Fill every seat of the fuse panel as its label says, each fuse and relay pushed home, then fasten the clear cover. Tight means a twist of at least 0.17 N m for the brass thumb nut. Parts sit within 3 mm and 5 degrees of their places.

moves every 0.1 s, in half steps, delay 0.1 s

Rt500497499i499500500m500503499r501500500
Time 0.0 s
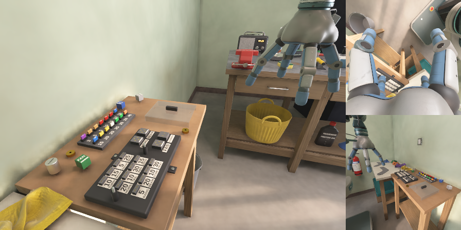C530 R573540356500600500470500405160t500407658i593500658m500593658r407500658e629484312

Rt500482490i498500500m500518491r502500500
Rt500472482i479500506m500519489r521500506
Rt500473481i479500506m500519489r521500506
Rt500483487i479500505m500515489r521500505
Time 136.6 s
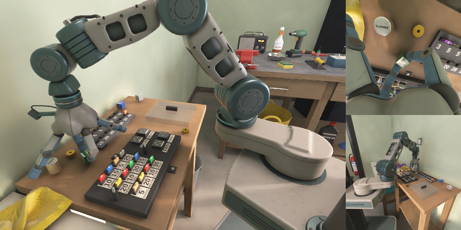C530 R436587350500600500569500572160t500374636i521500656m500627635r479500655e504498358

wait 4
R500488500
R502474500500498500500
R510448501500488500500
R523430503500474500500
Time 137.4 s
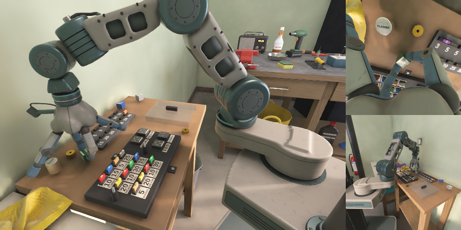C530 R436585350500600500569500573160t500374636i521500656m500627635r480500655e505498358

R548428510500446500500
R572442516500420500500
R583462518500408500500e580472533
R583480518500406498500e576478533
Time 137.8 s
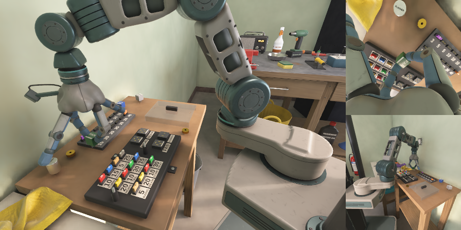C530 R446572352500600500538500592160t500374636i521500656m500627635r480500655e516491361

R583492518502406498500
R583498518500408498500
R585500518500408498500
R583504518500406498500
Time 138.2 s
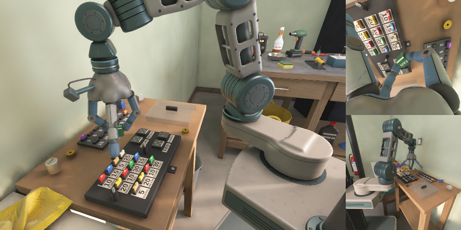C530 R463569355499600501472499596160t500374636i521500656m500627635r480500655e532487368

R583508516500406498500
R579514517500410498500
R568528516500424498500
R554540512500440498500
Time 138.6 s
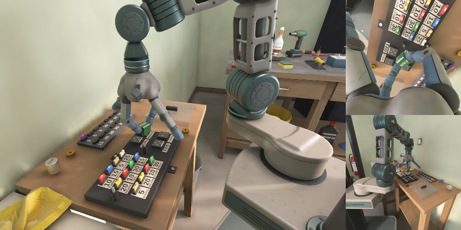C530 R480570359499600500418499557160t500374636i521500656m500627635r480500655e548484373

R531536504500466498500
R510524503500488500500
R500512500
hold
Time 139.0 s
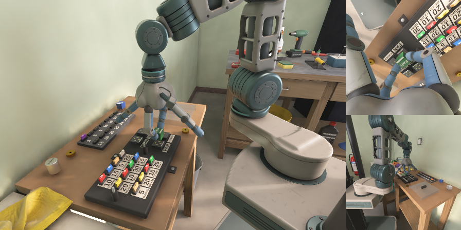C530 R487577361499600500405499532160t500374636i521500656m500627635r480500655e553484374

hold
hold
R498504500
R498510502498500500500
R500512502
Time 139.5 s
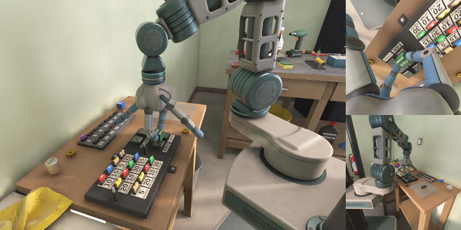C530 R487578361499600500405499532160t500374636i521500656m500627635r480500655e552484374

R500512502
R500514500
R500518500
R500520500
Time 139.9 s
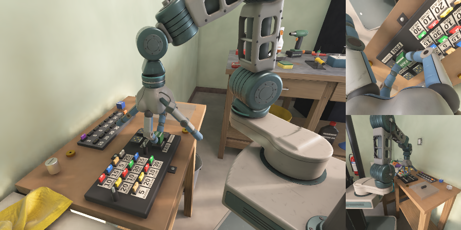C530 R487581361499600499405500532160t500374636i521500656m500627635r480500655e551484374

R502522500
R502526500
R502528500
R502524500
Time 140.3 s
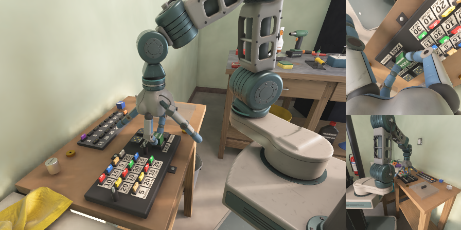C530 R487583361499600499405499532160t500374636i521500655m500627635r480500655e550484374

hold
hold
R500506502
R500494502
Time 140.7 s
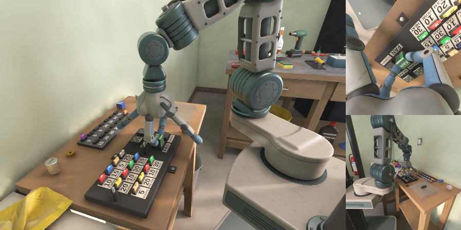C530 R487583361499600499405499532160t500374636i521500655m500627635r480500654e550484374

R500494500
R500496500
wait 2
Ri508500499r492500499
hold
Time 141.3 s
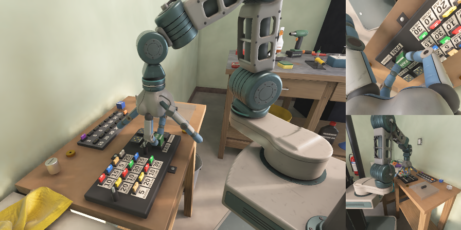C530 R487583361499600499405500532160t500374636i521500656m500627635r480500655e550484374

Ri508500499r492500499
Ri508500500r490500500
Ri504500502r495500502
Ri501500503r498500503
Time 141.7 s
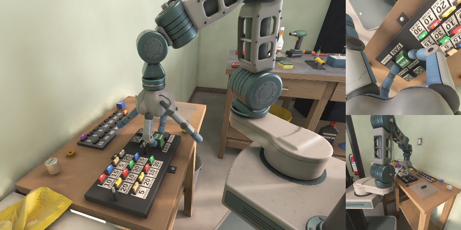C530 R487582361499600499405500532160t500374636i531500655m500627635r469500654e550484374

Ri499500502
hold
Rr501500501
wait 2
R500488500
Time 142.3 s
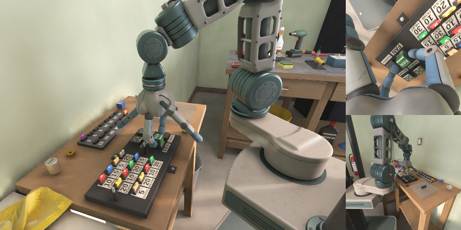C530 R487582361499600499405500532160t500374636i531500657m500627635r469500658e550484374

R496474498
R475456493500510500500
R446446484500524500500
R408456473502542500500
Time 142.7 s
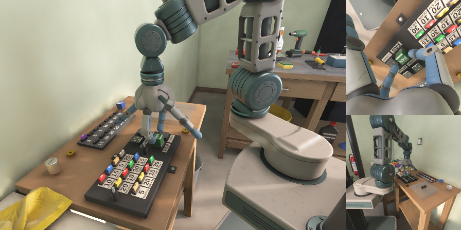C530 R485577361499600499406499534160t500374636i531500657m500627635r469500658e551484374

R379476464502554498500
R362492460500560498500
R358498461500562500500
R361500462502562502500e374546455
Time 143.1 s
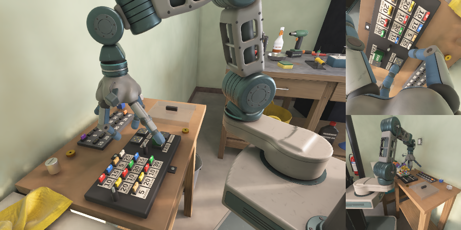C530 R462571354501600500424501565160t500374636i531500657m500627635r469500658e531487367

R360504460502562502500e375556452
R362510460500562502500e375566450
R366516462500560502500
R392532469500548502500
